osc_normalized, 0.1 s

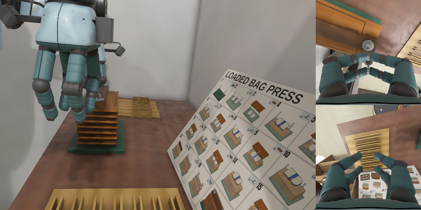R 429 -317 230, 0 0 -100, 9 100 0, 25, tips 19 -21 130, 19 21 131, -19 21 131, -19 -21 131. L 394 -4 178, 0 0 -100, 41 -91 0, 0, tips 19 7 107, 19 -7 107, -19 -7 107, -19 7 107. Base. Camera 517 -639 333, 10 96 -27, 99 -7 10

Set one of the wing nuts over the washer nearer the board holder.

[0.000, 0.000, 0.000, 0.000, 0.000, 0.000, 0.54, 0.000, 0.000, 0.000, 0.000, 0.000, 0.000, 0.000, 0.000, 0.000, 0.000, 0.000, 0.000, 0.032, 0.023, -0.007, -0.014, -0.006, 0.000, 1.00, 0.000, 0.000, 0.000, 0.000, 0.000, 0.000, 0.000, 0.000, 0.000, 0.000, 0.000, 0.000, 0.000, 0.000, 0.000]
